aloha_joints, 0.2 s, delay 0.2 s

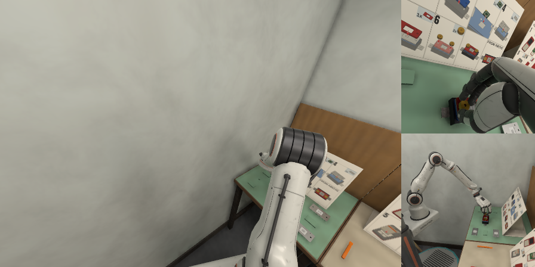R joints 35 33 109 -78 45 106, 473 -439 65, 0 -4 -100, -16 -99 4, 16, tips 21 47 176, 34 83 177, 9 84 177, -14 57 86, -30 58 78. Torso joints 556. Base. Camera 29 140 840, 82 -14 -56, -17 -99 0
[0.617, 0.572, 1.908, -1.354, 0.783, 1.857, 0.11, 0.021, 0.047, 0.176, 0.034, 0.083, 0.177, 0.009, 0.084, 0.177, -0.014, 0.057, 0.086, -0.030, 0.058, 0.078, 0.556, 0.000, 0.000, 0.000]

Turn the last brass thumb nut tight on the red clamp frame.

[0.581, 0.826, 1.444, -1.095, 1.502, 1.870, 0.01, 0.023, 0.062, 0.172, 0.032, 0.079, 0.176, 0.009, 0.078, 0.175, -0.014, 0.059, 0.081, -0.030, 0.059, 0.074, 0.556, 0.000, 0.000, 0.000]
